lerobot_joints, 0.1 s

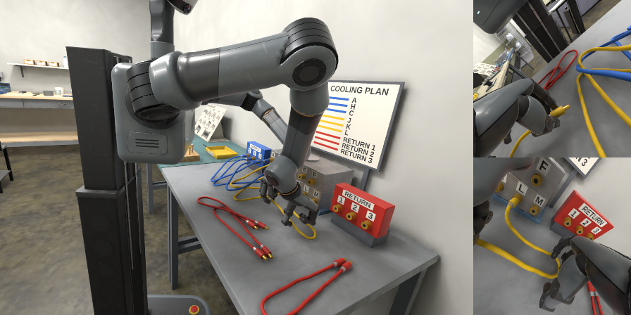R joints 106 40 -125 109 -138 41 -69, 497 -63 855, 0 0 -100, 98 18 0, 32, tips 17 13 110, 27 80 112, 6 44 74, -13 40 66. L joints 78 49 -103 85 -50 71 58, 422 80 873, 1 -1 -100, 91 41 0, 8, tips 15 -32 123, 25 -59 125, 6 -55 125, -14 -43 57. Torso joints 686. Base. Camera 226 -708 1279, 7 95 -30, 100 -5 8
{"right_j1.pos": 105.5, "right_j2.pos": 40.1, "right_j3.pos": -125.2, "right_j4.pos": 109.1, "right_j5.pos": -137.7, "right_j6.pos": 40.9, "right_j7.pos": -68.6, "right_grip.pos": 33, "right_thumb_x.pos": 17.4, "right_thumb_y.pos": 13.4, "right_thumb_z.pos": 110.2, "right_index_x.pos": 27.0, "right_index_y.pos": 80.1, "right_index_z.pos": 111.7, "right_middle_x.pos": 5.6, "right_middle_y.pos": 43.9, "right_middle_z.pos": 74.1, "right_ring_x.pos": -13.1, "right_ring_y.pos": 39.7, "right_ring_z.pos": 66.0, "left_j1.pos": 77.8, "left_j2.pos": 48.8, "left_j3.pos": -102.7, "left_j4.pos": 84.9, "left_j5.pos": -50.0, "left_j6.pos": 71.4, "left_j7.pos": 57.6, "left_grip.pos": 8, "left_thumb_x.pos": 15.3, "left_thumb_y.pos": -32.4, "left_thumb_z.pos": 123.2, "left_index_x.pos": 24.5, "left_index_y.pos": -58.8, "left_index_z.pos": 125.0, "left_middle_x.pos": 5.6, "left_middle_y.pos": -54.9, "left_middle_z.pos": 125.0, "left_ring_x.pos": -13.5, "left_ring_y.pos": -42.7, "left_ring_z.pos": 56.7, "t1.pos": 686.3, "forward.pos": 0.0, "left.pos": 0.0, "turn_left.pos": 0.0}

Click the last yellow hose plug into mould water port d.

{"right_j1.pos": 105.5, "right_j2.pos": 40.1, "right_j3.pos": -125.2, "right_j4.pos": 109.1, "right_j5.pos": -137.7, "right_j6.pos": 40.9, "right_j7.pos": -68.6, "right_grip.pos": 35, "right_thumb_x.pos": 17.4, "right_thumb_y.pos": 12.8, "right_thumb_z.pos": 110.0, "right_index_x.pos": 27.2, "right_index_y.pos": 80.3, "right_index_z.pos": 111.5, "right_middle_x.pos": 5.6, "right_middle_y.pos": 43.9, "right_middle_z.pos": 74.3, "right_ring_x.pos": -13.3, "right_ring_y.pos": 39.7, "right_ring_z.pos": 66.4, "left_j1.pos": 77.8, "left_j2.pos": 48.8, "left_j3.pos": -102.7, "left_j4.pos": 84.9, "left_j5.pos": -50.0, "left_j6.pos": 71.3, "left_j7.pos": 57.6, "left_grip.pos": 0, "left_thumb_x.pos": 21.4, "left_thumb_y.pos": -67.6, "left_thumb_z.pos": 108.1, "left_index_x.pos": 22.6, "left_index_y.pos": -39.8, "left_index_z.pos": 117.3, "left_middle_x.pos": 5.6, "left_middle_y.pos": -37.1, "left_middle_z.pos": 115.6, "left_ring_x.pos": -13.4, "left_ring_y.pos": -42.6, "left_ring_z.pos": 56.7, "t1.pos": 686.3, "forward.pos": 0.1, "left.pos": 0.0, "turn_left.pos": 0.0}
